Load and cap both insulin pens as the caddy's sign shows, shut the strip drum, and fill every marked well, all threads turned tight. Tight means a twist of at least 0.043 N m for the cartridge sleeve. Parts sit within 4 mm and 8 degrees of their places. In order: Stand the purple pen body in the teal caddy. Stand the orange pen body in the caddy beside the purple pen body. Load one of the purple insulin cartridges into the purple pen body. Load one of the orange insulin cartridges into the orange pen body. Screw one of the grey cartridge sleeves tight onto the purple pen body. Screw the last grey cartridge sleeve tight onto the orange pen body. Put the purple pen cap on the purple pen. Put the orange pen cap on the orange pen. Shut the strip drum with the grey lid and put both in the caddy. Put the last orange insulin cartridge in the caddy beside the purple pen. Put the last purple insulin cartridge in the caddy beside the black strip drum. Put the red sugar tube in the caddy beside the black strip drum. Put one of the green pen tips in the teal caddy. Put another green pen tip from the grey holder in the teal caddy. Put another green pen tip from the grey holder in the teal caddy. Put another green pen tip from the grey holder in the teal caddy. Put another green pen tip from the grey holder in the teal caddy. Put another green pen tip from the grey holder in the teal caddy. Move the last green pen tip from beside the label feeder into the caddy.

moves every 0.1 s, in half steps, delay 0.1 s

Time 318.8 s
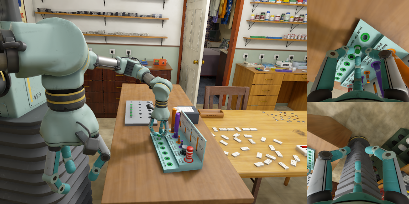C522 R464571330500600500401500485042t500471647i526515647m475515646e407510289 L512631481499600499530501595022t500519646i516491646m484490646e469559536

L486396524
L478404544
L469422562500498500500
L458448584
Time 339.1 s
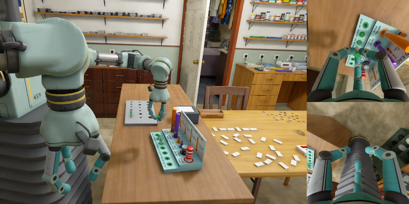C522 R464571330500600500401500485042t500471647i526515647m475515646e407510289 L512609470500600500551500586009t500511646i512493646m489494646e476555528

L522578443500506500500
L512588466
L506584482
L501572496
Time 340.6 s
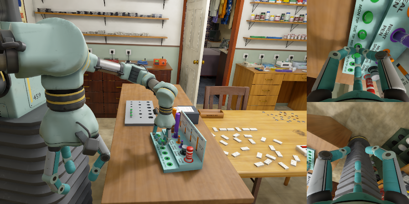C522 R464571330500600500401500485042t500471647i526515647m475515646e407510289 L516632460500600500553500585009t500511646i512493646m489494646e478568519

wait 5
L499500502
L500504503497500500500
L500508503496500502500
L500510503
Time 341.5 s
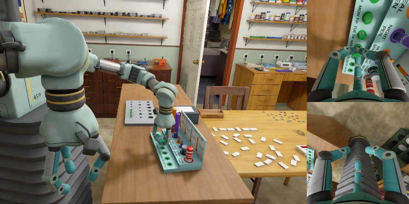C522 R464571330500600500401500485042t500471647i526515647m475515646e407510289 L516633461499600500553501585009t500511646i512493646m489494646e477568520

L499512502
L499512502
L497512500
L497512500
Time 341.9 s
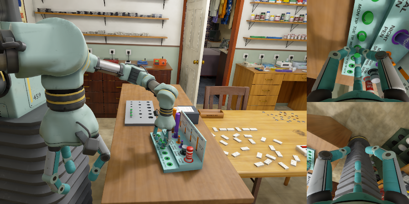C522 R464571330500600500401500485042t500471647i526515647m475515646e407510289 L516635461499600499553502585009t500511646i512493646m489494646e477569519

L497512500
L499512502
hold
hold
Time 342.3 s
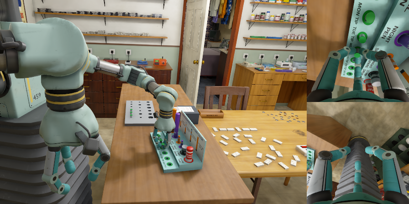C522 R464571330500600500401500485042t500471647i526515647m475515646e407510289 L516638461499600499553502585009t500511646i512493646m489494646e477571519

hold
Li493502497
L497498500500502500500t500497499i497501499m503501499
Lt500501500i501500500m499500500
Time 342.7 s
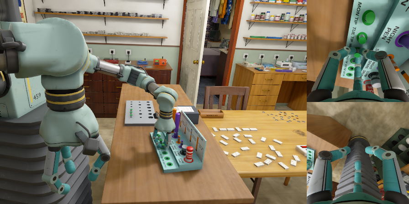C522 R464571330500600500401500485042t500471647i526515647m475515646e407510289 L516638461499600499553502585009t500511646i512493646m489494646e477571519

Lt500502500i502499500m499499500
Lt500503500i502499500m498499500
L499494502t500504500i503498500m497498500
L499488502t500505500i504498500m496498500
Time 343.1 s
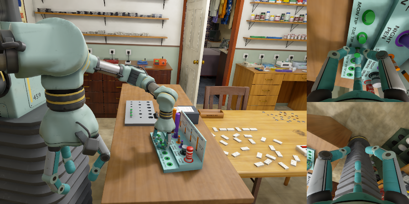C522 R464571330500600500401500485042t500471647i526515647m475515646e407510289 L516638461498600499554502584014t500514646i514492646m487493646e477571519

L499474502t500505500i503498500
L496460502
L496438502
L496420505t500503500i502499500m497498500
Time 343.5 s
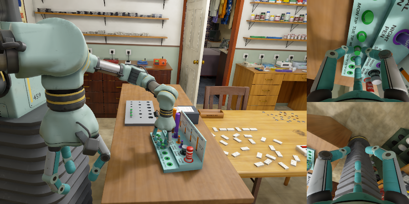C522 R464571330500600500401500485042t500471647i526515647m475515646e407510289 L516634461499600499554502584022t500519646i517490646m484491646e477568520

L493402512t500503501
L487396526500498500500
L478404544500496500500
L467420564500494500500
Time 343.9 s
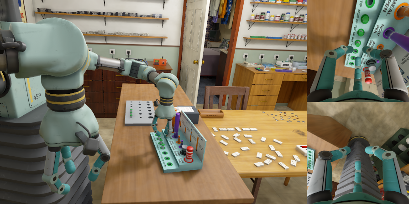C522 R464571330500600500401500485042t500471647i526515647m475515646e407510289 L515618463499600499553502584027t500522647i519489646m481489646e477558525

L457446586500492500500
L449470603500490500500
L442492615500488500500
L440506621500488500500
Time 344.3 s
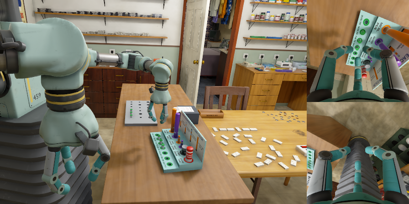C522 R464571330500600500401500485042t500471647i526515647m475515646e407510289 L508609478499600499549501587028t500522647i519489646m481489646e467554539

L437514624500486500500
L437518624502486501500
L439518622502486501500
L440520621502488501500
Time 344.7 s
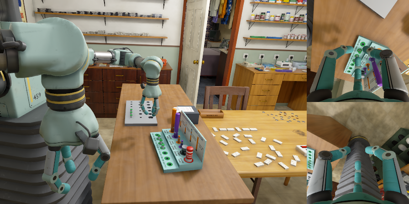C522 R464571331500600500401500485042t500471647i526515647m475515646e407510289 L498612499499600499542501591028t500522647i519489646m481489646e450552554

L440520621500488500500
L439522622501488498500
L439522622501486498500
L439522622501486498500
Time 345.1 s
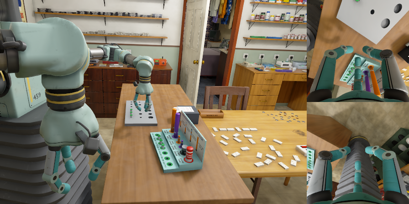C522 R464571331500600500401500485042t500471647i526515647m475515646e407510289 L489615517500600499536501593028t500522647i519489646m481489646e435548563

L440524621500486500500
L440526618500488500500
L443534613502488501500
L447542606503490500500
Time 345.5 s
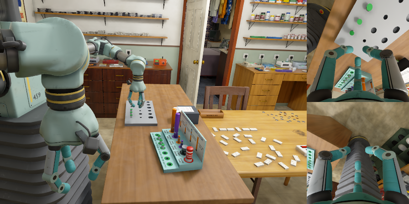C522 R464571331500600500401500485042t500471647i526515647m475515646e407510289 L478620541500600499528501596028t500522647i519489646m481489646e415538568

L455546589501490498500
L461546571501492498500
L472540552
L481534533
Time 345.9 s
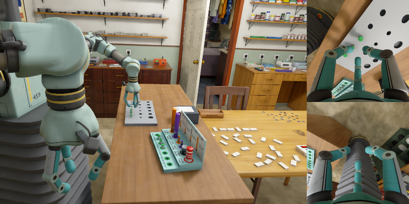C522 R464571331500600500401500485042t500471647i526515647m475515646e407510289 L470629556500600500522500598028t500522647i519489646m481489646e410535569

L489522517500498500500
hold
L497500500
hold
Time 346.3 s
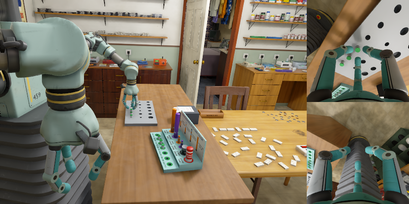C522 R464571331500600500401500485042t500471647i526515647m475515646e407510289 L469633560500600499521501598028t500522647i519489646m481489646e410535569

hold
hold
hold
L498498496
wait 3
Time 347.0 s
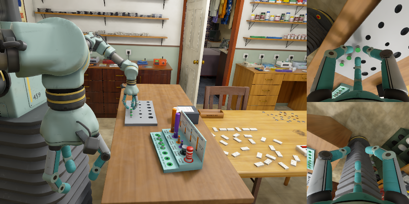C522 R464571331500600500401500485042t500471647i526515647m475515646e407510289 L469633559500600499521500598028t500522647i519489646m481489646e410535569

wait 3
L498504499
L498510499503500500500
L498518499
L498518499t500495500i497502500m503502500
L498520499t500491500i493504500m507504500
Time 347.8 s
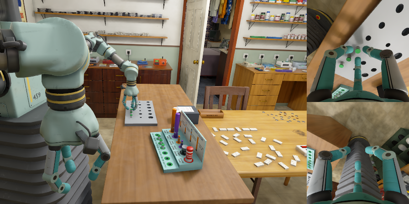C522 R464571331500600500401500485042t500471647i526515647m475515646e407510289 L469635559500600500521499598028t500522647i519489646m481489646e411537569

L497516500t500496498i495503498m505503498
L496512499t500497500i498501500m502501500
Lt500496500i496502500m504502500
Lt500497501i498501501m502501501
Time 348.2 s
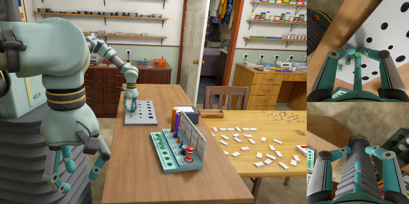C522 R464571331500600500401500485042t500471647i526515647m475515646e407510289 L469638559500600501521499598016t500516646i514492646m486492646e412538569

Lt500497500i496502500m504502500
Lt500498499i498501499m502501499
Lt500495497i494503496m506504496
Lt500494496i493504495m507504495
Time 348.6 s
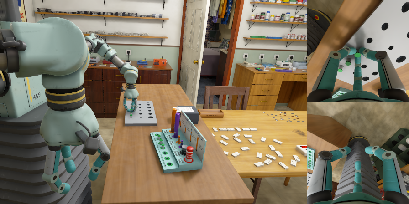C522 R464571331500600500401500485042t500471647i526515647m475515646e407510289 L469638559500600501521499598011t500513647i512493647m488493647e412538569

L498494499i493504496m507504496
L498482499t500495498
L498464499
L499442494
